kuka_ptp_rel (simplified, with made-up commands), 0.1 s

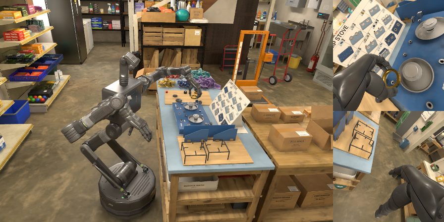R joints 122 85 -77 111 -84 91 -162, 391 -401 243, 0 0 -100, 99 17 0, 96, tips 15 -12 123, 21 106 124, 4 106 125, -13 107 122, -28 104 102. L joints 74 89 -49 114 87 -73 18, 427 418 140, 0 0 -100, -99 13 0, 51, tips 15 -14 125, 24 -80 126, 6 -81 125, -10 -42 56, -22 -41 51. Torso joints 236. Base. Camera 919 -1264 962, -35 80 -49, 91 42 3

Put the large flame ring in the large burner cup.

L: PTP_REL {A1 -0.46, A2 -0.99, A3 0.00, A4 1.50, A5 -0.29, A6 0.35, A7 0.69}
L: GRIP(36.0)
